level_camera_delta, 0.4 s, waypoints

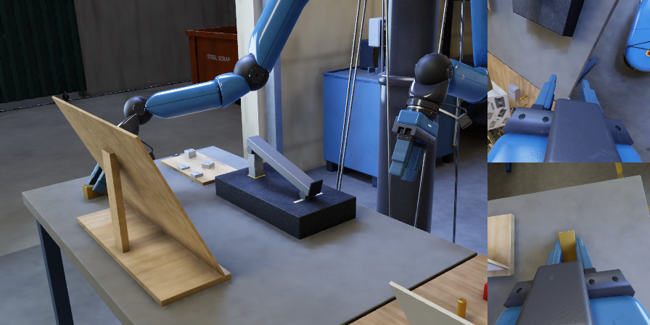R -400 470 1255, -50 77 -40, -62 0 78, 28. L 313 391 1037, -34 88 -32, 63 47 62, 48. Base. Camera 494, -2 32 95, 100 5 0

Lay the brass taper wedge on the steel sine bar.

R534440495502490499472 L500500500 B500500500
